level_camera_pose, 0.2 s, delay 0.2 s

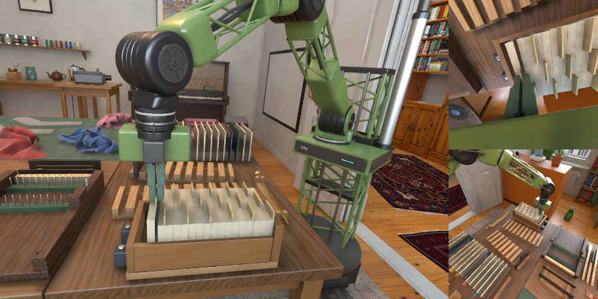R -107 241 399, 0 100 0, 98 0 17, 2. Base. Camera 346, 2 31 95, 100 -7 0
R473560350500600500598500517002 B500500500

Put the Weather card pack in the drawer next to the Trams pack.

R474564350500600500598500518017
